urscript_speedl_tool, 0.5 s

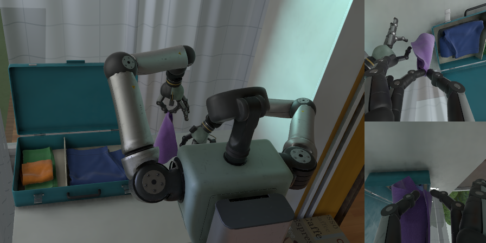R 146 1114 1287, -57 80 -20, 32 -1 -95, 22, tips 0 -21 145, 23 98 133, 0 19 147, -23 103 129. L 61 902 1288, -3 99 13, -100 -4 8, 0, tips 0 11 143, 23 -77 145, 0 -7 144, -23 -78 145. Base. Camera 1320, 8 59 80, 99 -13 0

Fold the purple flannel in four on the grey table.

speedl(in_tool([-0.038, 0.002, 0.036, -0.03, -0.12, -0.03]), a=5) # right
rq_move(210) # right
set_thumb([0.000, 0.000, 0.000]) # right
set_index([0.000, 0.000, 0.000]) # right
set_middle([0.000, 0.000, 0.000]) # right
set_ring([0.000, 0.000, 0.000]) # right
speedl(in_tool([0.000, 0.001, 0.000, 0.00, 0.00, 0.00]), a=5) # left
rq_move(255) # left
set_thumb([0.000, 0.000, 0.000]) # left
set_index([0.000, 0.000, 0.000]) # left
set_middle([0.000, 0.000, 0.000]) # left
set_ring([0.000, 0.000, 0.000]) # left
set_base([0.000, 0.000, 0.000])
